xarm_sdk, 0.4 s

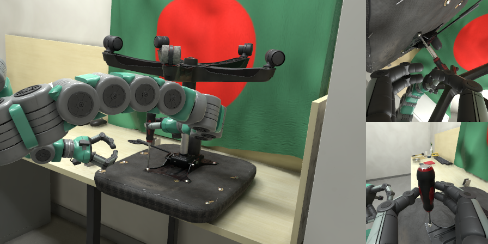R 783 -346 240, 36 90 -23, 93 -38 -2, 25, tips 0 -21 144, 12 21 146, -12 21 145. L 683 -266 156, 75 -65 -13, 57 53 63, 12, tips 0 15 129, 12 -14 130, -12 -14 130. Camera -406 -931 591, 90 36 -25, 39 -92 7
right.set_servo_cartesian([783.2, -346.0, 239.6, -176.1, -76.9, 64.0])
right.set_gripper_position(170)
right.move_thumb(0.0, -21.2, 144.2)
right.move_index(11.5, 21.3, 145.8)
right.move_middle(-11.5, 20.8, 145.4)
left.set_servo_cartesian([682.7, -266.1, 156.4, 101.4, 50.3, 57.9])
left.set_gripper_position(83)
left.move_thumb(0.0, 15.3, 129.2)
left.move_index(11.5, -14.3, 130.2)
left.move_middle(-11.5, -13.9, 130.3)

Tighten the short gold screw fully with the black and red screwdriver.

right.set_servo_cartesian([782.1, -345.3, 237.4, -176.3, -77.0, 58.7])
right.set_gripper_position(70)
right.move_thumb(0.0, 6.0, 132.0)
right.move_index(11.5, -2.4, 135.9)
right.move_middle(-11.5, -0.7, 137.3)
left.set_servo_cartesian([682.7, -266.2, 156.5, 101.4, 50.4, 57.9])
left.set_gripper_position(84)
left.move_thumb(0.0, 15.4, 129.2)
left.move_index(11.5, -14.4, 130.2)
left.move_middle(-11.5, -13.9, 130.2)
